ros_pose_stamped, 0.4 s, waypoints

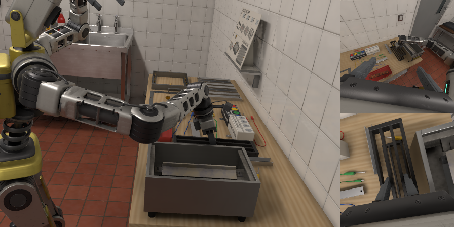R 603 -279 121, 34 -16 -93, -43 -90 0, 35. L 345 132 540, 46 -69 -56, -87 -48 -12, 110. Base. Camera -10 -1084 657, 43 81 -40, 90 -44 8
right_pose: {position: {x: 0.6033, y: -0.2790, z: 0.1207}, orientation: {x: 0.958, y: -0.215, z: 0.187, w: 0.044}}
right_gripper: {position: 0.0347}
left_pose: {position: {x: 0.3451, y: 0.1322, z: 0.5395}, orientation: {x: 0.744, y: -0.474, z: 0.430, w: 0.192}}
left_gripper: {position: 0.1100}
base: {forward: 0.0000, left: 0.0000, turn_left: 0.000}

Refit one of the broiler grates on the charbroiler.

right_pose: {position: {x: 0.5703, y: -0.3122, z: 0.1997}, orientation: {x: 0.956, y: -0.216, z: 0.194, w: 0.044}}
right_gripper: {position: 0.0004}
left_pose: {position: {x: 0.3439, y: 0.1326, z: 0.5395}, orientation: {x: 0.744, y: -0.474, z: 0.431, w: 0.192}}
base: {forward: 0.0001, left: -0.0001, turn_left: 0.000}
